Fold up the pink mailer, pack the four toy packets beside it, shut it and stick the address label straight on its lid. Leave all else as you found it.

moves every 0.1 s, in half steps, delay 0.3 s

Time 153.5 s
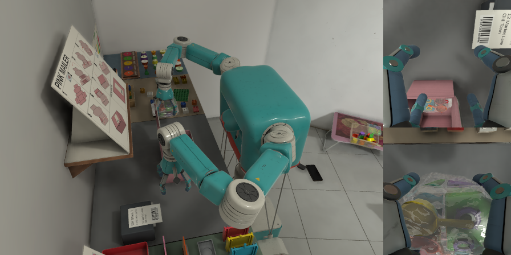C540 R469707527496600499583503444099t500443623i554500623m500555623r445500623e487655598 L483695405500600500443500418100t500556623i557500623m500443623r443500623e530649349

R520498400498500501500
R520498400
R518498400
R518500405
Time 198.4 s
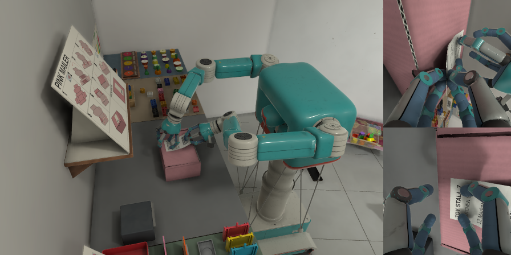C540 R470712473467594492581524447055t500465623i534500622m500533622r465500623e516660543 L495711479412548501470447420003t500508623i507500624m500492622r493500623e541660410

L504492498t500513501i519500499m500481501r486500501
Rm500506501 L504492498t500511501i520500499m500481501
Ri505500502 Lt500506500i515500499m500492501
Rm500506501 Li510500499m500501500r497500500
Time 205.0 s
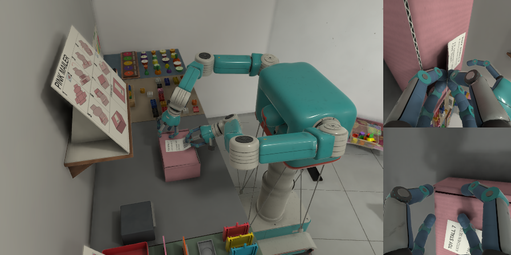C540 R468712491464593505578533447054t500465623i535500623m500532622r465500623e515658555 L496712476412548503468447421002t500507622i507500622m500492621r493500623e541661406

hold
R499506503m500506503 L500492500502500495500
R499510503 L497480499503500489500
Rm500507503 L496474500504502487500
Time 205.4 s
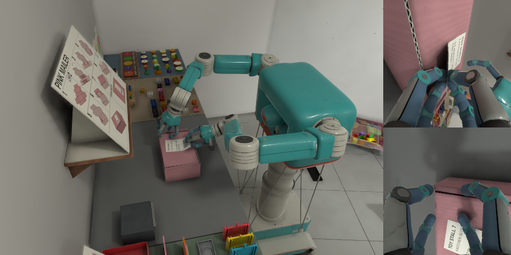C540 R468712491464593505578533447054t500465623i535500623m500533622r465500623e515658555 L496712476412548503468447421002t500507622i507500622m500492621r493500623e541661406

Rm500508503 L491472500505502484500
R497512504m500509503 L488474499504500482500
Rm500510503 L486476498505500479500e504472495
L488478499504500482500t500494497i493500497m500506497r509500495
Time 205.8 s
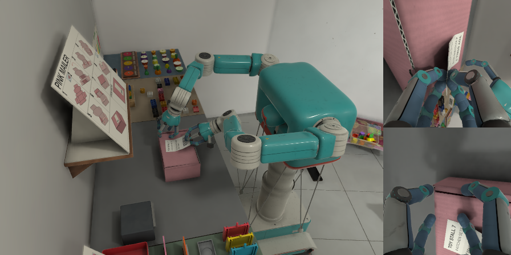C540 R469712491464593505578533447053t500465623i535500623m500532622r465500623e515658555 L495709476417555505463452420002t500507622i507500622m500492621r493500623e542658404

Rm500511503 L491480500504500487500t500495498i495500498m500505498r507500496
Rm500511503 L493484499503500489500
Rm500512503 L495486498503500492500m500504498
Rm500513503 L497490499502500495500t500496497i496500498m500503498r506500496
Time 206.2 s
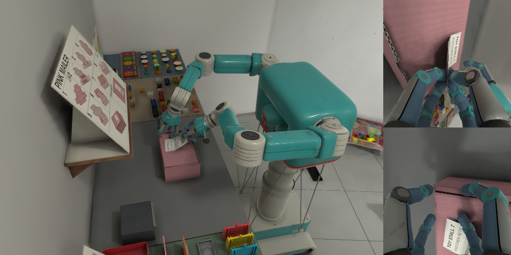C540 R468712491464593505578533447054t500465623i535500623m500532622r465500623e515658555 L493704476425566507457460419002t500507622i507500622m500492621r493500623e543652402

Lt500497498i497500499m500502499r505500498
Rm500514503 Li498500499m500501499
Lt500496498i497500499m500502499r506500497
Rm500515504 Li497500498m500503498
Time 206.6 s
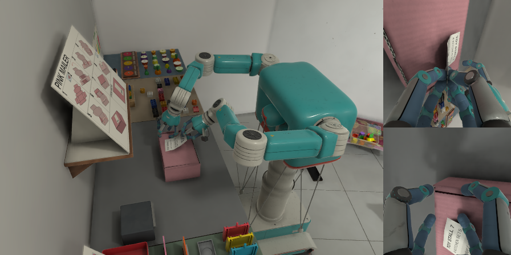C540 R468712491464593505578533447054t500465623i535500623m500532622r465500623e515658555 L492702476428569509455464418002t500507623i507500623m500492621r493500623e543651401

R499504503 L498496501499498503500t500497498
R499492503m500516503 L497490504497494508500
R497484504500500500500 L496486505497492511500
R496476509496498500500 L496486505497492511500t500495498i495500498m500505498r507500496
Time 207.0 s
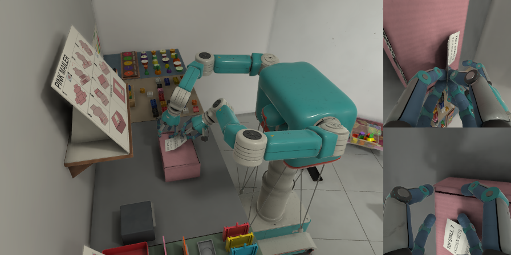C540 R468712491464593505578533447054t500465623i535500623m500533623r465500623e515658555 L492702476428569508456464418003t500508622i508500623m500491621r493500623e543650401

R489474517491496500500m500505500 L497484504495492512500t500494497i494500497m500506497r509500495
R481478524487494498500m500492499 L498486505495490512500i493500497
R483484520489494497500m500489498 L501502506495492516500t500495497i494500497
R494490510495498498500m500490498 L513528507493496522500i495500497m500505497r508500495
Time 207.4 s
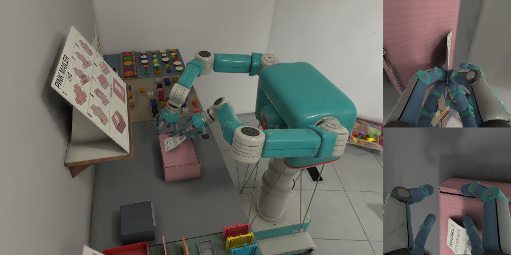C540 R467708492464593503578531447068t500465623i535500623m500547625r465500623e515656556 L490700476423564503463459417002t500507622i508500622m500492621r493500623e543650404

R501496502 L519542506492500520500t500496498i495500498m500504498r507500496
L519542506494502514500
L516538505497500508500
Rm500499500 L513536504
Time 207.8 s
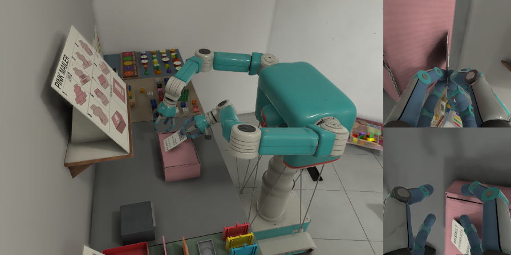C540 R464706496466594496580527447058t500465623i535500623m500537624r465500623e515656562 L492703478415553496473451417002t500507622i507500622m500492621r493500623e541652410

L509524504i496500498
L505510502t500496498
Li497500498m500503498
hold
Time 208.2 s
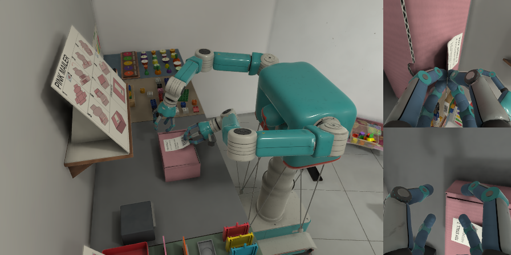C540 R464706496466594496580527447057t500465623i535500623m500535623r465500623e515656562 L494711479413548495475448418002t500508622i507500623m500492621r493500623e540658413

Lr506500497
hold
Li496500498m500504498r507500496
L504496500
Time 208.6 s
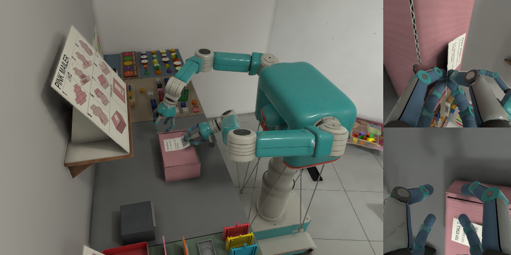C540 R464706496466594496580527447057t500465623i535500623m500535623r465500623e515656562 L495712479413549495475448418003t500508622i508500623m500492621r493500623e540659413

hold
L503496501
hold
Lm500505498
R503498494
R513498464498502501500e500496473
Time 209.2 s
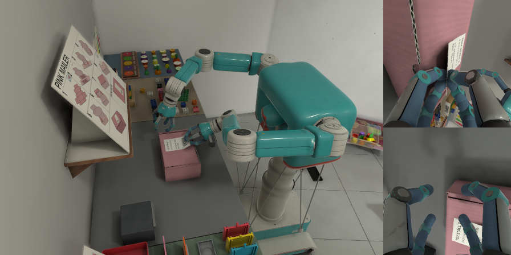C540 R464706496466594496580527447057t500465623i535500623m500535623r465500623e515656562 L495712479413549496475448418002t500508622i508500623m500492621r493500622e540659413

R523498432496502500500e500494444 Le499496503
R528498415497502499500 Lm500504498
R527496418496504500500
R521514440
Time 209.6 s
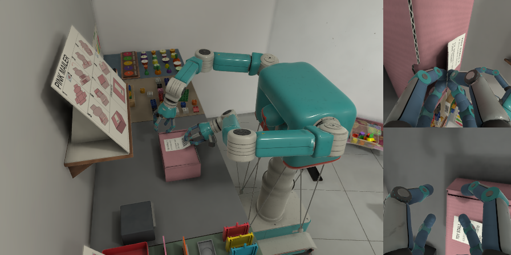C540 R465706492466594496580526446057t500465623i535500623m500535623r465500623e515656559 L495712479413549496475448418002t500508622i508500623m500492621r493500622e540660413

R512524462 Lm500503498
R508532485
R503530496
R501518502
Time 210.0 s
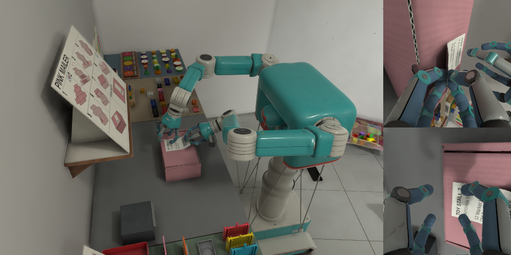C540 R470708475466594494579525444057t500465623i535500623m500535623r465500623e516657545 L495712479413549496475448418002t500508622i508500623m500492621r493500623e540658414

Lm500504498
Ri501500501
Rm500502501
R499512503500500500500 Li497500498m500503498r505500497
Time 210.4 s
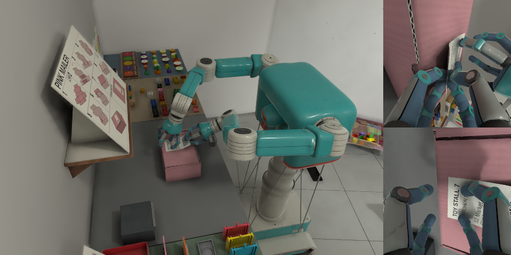C540 R471712473466594494579525444055t500465623i534500622m500534622r465500623e516659543 L495712479413548495475448418003t500508622i507500623m500491621r493500622e540658414

Ri502500502 L500496500t500499499i499500499m500501499r502500499
Rm500503502 L499494503t500501500i501500500m500499500r499500500
Lt500502500i502500500m500498500r498500500
Ri503500502m500504502 L501496502t500503500i504500500m500496500r497500500
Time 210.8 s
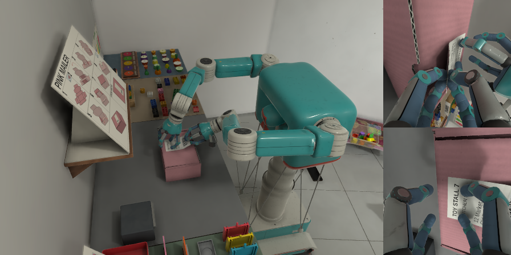C540 R471712473467594493579524444055t500465623i534500622m500534622r465500623e516660543 L495712479413549495475448418003t500508622i507500622m500492621r493500622e540659414

Lt500504500i504500500r497500500
Ri504500502 Lt500503500m500497500
Rm500505502 Li504500501r498500500
L500498496
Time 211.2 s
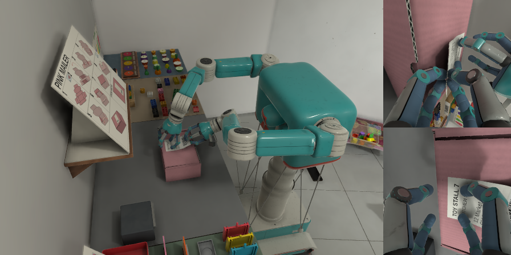C540 R471712473467594493579524444055t500465623i534500623m500533623r465500623e516660543 L495711479413549495475448418007t500510623i509500622m500489621r491500623e540658414

Ri505500502 L502498495m500501500
Rm500506501 L504498495i504500501m500503500
L507498496
Ri505500502m500507501 L510496497m500503500
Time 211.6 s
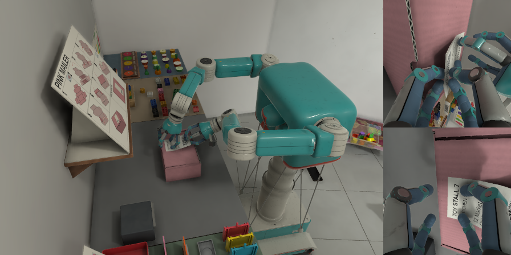C540 R471712473467594493579524444055t500465623i534500623m500533623r465500623e516659543 L495711479413548496475448418013t500513623i511500622m500486621r489500623e540658414

L513496500i500500499
Ri506500502m500508501 L517494502i498500500m500506497
L521494505i498500500m500508496
L524492508m500508495
